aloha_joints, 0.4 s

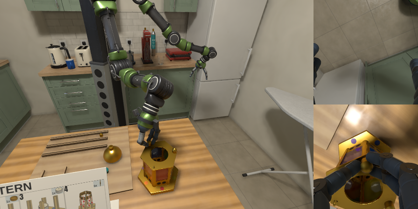R joints 36 14 88 -38 -90 -110, 440 -564 1021, 0 1 -100, 36 93 1, 7, tips 0 -14 144, 12 9 146, -12 11 146. L joints 18 37 40 -13 -116 -19, 568 399 953, 0 0 -100, -100 0 0, 126, tips 0 75 145, 12 -74 147, -12 -74 147. Torso joints 821. Base. Camera 601 -964 1484, -26 80 -54, 95 31 1
[0.310, 0.651, 0.706, -0.221, -2.019, -0.338, 1.00, 0.000, 0.075, 0.145, 0.012, -0.074, 0.147, -0.012, -0.074, 0.147, 0.633, 0.250, 1.539, -0.657, -1.573, -1.912, 0.06, 0.000, -0.014, 0.144, 0.012, 0.009, 0.146, -0.012, 0.011, 0.146, 0.821, 0.000, 0.000, 0.000]

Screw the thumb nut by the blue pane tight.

[0.311, 0.648, 0.711, -0.221, -2.021, -0.340, 1.00, 0.000, 0.075, 0.145, 0.012, -0.074, 0.147, -0.012, -0.074, 0.147, 0.636, 0.377, 1.357, -0.689, -1.959, -1.353, 0.05, 0.000, -0.015, 0.144, 0.012, 0.010, 0.146, -0.012, 0.012, 0.146, 0.821, 0.000, 0.000, 0.000]
